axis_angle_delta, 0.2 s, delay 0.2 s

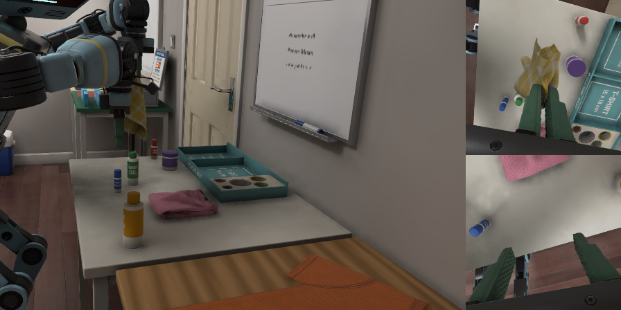R 397 -317 981, 0 1 -100, 0 -100 -1, 70. L 469 68 1105, 1 -1 -100, 99 10 1, 7. Base. Camera 352 -1410 1248, 30 92 -26, 96 -29 7

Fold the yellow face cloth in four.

right position: 0.0 -0.1 0.0
left position: 0.6 -1.7 0.0; rotation: 0.16 -0.29 0.94 0.2; gripper: 0.6
base: -0.7 1.8 -0.3
